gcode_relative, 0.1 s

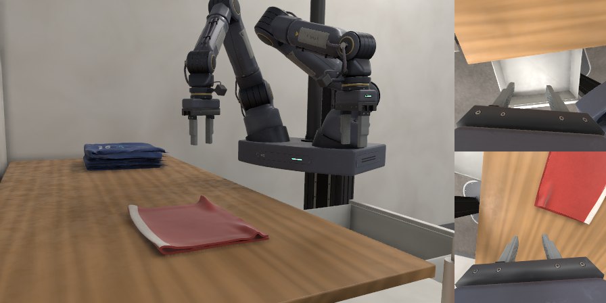R 457 -96 981, -1 0 -100, 100 -1 -1, 49. L 345 319 1001, -2 1 -100, -58 -82 0, 66. Base. Camera 1260 726 1086, -74 -66 -12, -67 74 1

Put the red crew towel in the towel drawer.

T1 G91 G1 X-0.3 Y0.3 Z0.2
T2 G91 G1 X-0.3 Y0.3 Z0.0
M100 (base) 23.7 -6.4 2.1
